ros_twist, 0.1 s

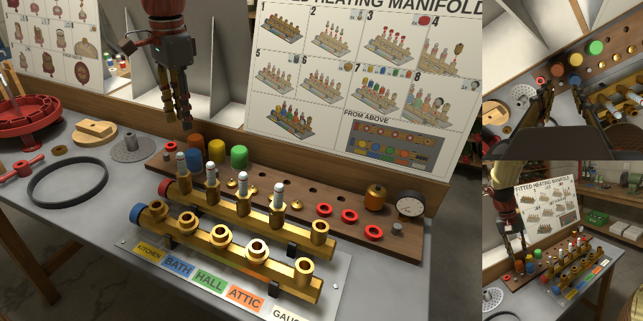R 646 -74 992, -1 0 -100, -67 -74 1, 40. Base. Camera 86 -332 1322, 78 17 -60, 21 -98 -2

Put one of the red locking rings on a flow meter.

twist: {linear: {x: 0.117, y: 0.148, z: -0.128}, angular: {x: -0.01, y: 0.01, z: 1.19}}
gripper: {position: 0.040}
cmd_vel: {linear: {x: 0.000, y: 0.000}, angular: {z: 0.00}}
